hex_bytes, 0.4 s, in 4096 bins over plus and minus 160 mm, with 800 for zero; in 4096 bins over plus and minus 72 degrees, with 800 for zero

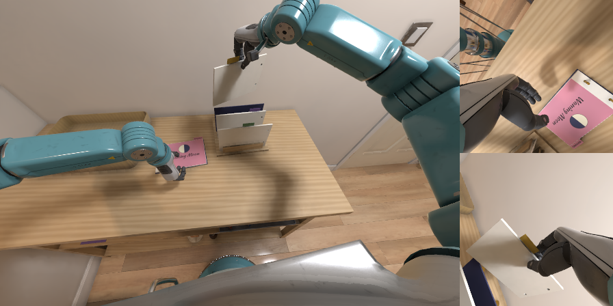R 39 209 535, -7 92 40, -53 -37 76, 0, tips 15 39 124, 21 53 125, 5 54 125. L -186 453 317, 6 61 79, -15 -77 61, 35, tips 15 -23 124, 21 -71 125, 4 -76 125. Base. Head -11 52. Camera 548, 0 79 62, 100 0 0

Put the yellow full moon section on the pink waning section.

94C5F574262B92A643FFF8008008008008008008008008006EB9116B47A3650910A6F800800800800800800801823800800800800800800
